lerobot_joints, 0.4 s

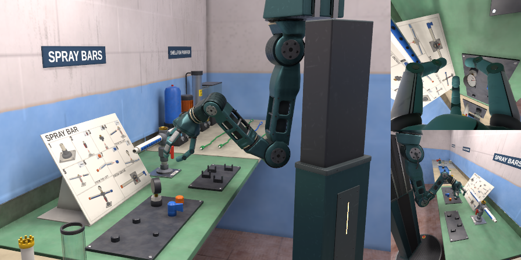R joints -59 -1 139 -39 -86 -123, 341 276 147, 33 39 -86, -95 15 -29, 44, tips 0 -30 153, 26 15 152, -26 15 153. Torso joints 743. Base. Camera -782 1040 504, 77 -60 -20, -62 -79 -1
{"j1.pos": -58.8, "j2.pos": -1.4, "j3.pos": 138.9, "j4.pos": -39.0, "j5.pos": -86.0, "j6.pos": -123.1, "grip.pos": 29, "thumb_x.pos": 0.0, "thumb_y.pos": -30.3, "thumb_z.pos": 152.7, "index_x.pos": 26.0, "index_y.pos": 15.0, "index_z.pos": 152.4, "middle_x.pos": -25.9, "middle_y.pos": 15.0, "middle_z.pos": 152.6, "t1.pos": 743.5, "forward.pos": 0.0, "left.pos": 0.0, "turn_left.pos": 0.0}

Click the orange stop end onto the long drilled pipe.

{"j1.pos": -75.5, "j2.pos": -2.9, "j3.pos": 136.2, "j4.pos": -44.8, "j5.pos": -94.9, "j6.pos": -117.4, "grip.pos": 30, "thumb_x.pos": 0.0, "thumb_y.pos": -30.5, "thumb_z.pos": 152.7, "index_x.pos": 26.4, "index_y.pos": 14.9, "index_z.pos": 152.5, "middle_x.pos": -26.2, "middle_y.pos": 15.2, "middle_z.pos": 152.7, "t1.pos": 743.5, "forward.pos": 0.0, "left.pos": 0.0, "turn_left.pos": 0.0}
